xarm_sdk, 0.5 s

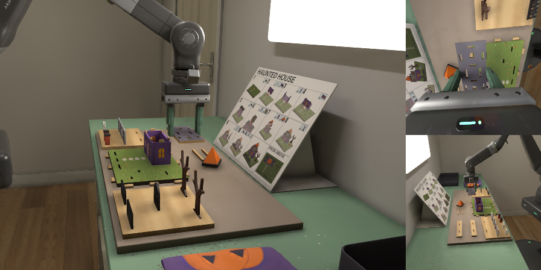R 560 -252 130, 0 0 -100, -99 17 0, 59. Base. Camera 165 -1072 366, 46 85 -26, 88 -47 4
arm.set_servo_cartesian([559.6, -251.7, 130.3, -180.0, -0.2, -99.8])
arm.set_gripper_position(456)
base.move(0.0, 0.0, 0.0)

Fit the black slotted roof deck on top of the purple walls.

arm.set_servo_cartesian([535.6, -149.9, 122.1, -180.1, 0.0, -99.8])
arm.set_gripper_position(381)
